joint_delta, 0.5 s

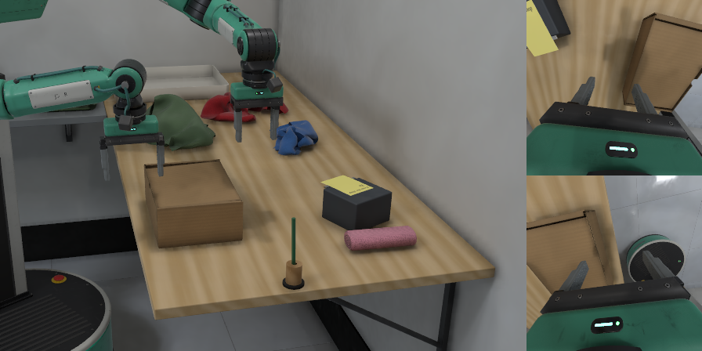R joints 41 -1 -48 73 29 -100 78, 606 31 906, 1 1 -100, -52 -85 -1, 104. L joints 59 32 -62 66 62 -89 -3, 715 296 958, 0 1 -100, -51 -86 0, 71. Torso joints 799. Base. Camera 1849 -852 1523, -64 67 -38, 71 70 2

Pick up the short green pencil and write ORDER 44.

R502500501494502503497500 L502495499492499501497500 B536488498
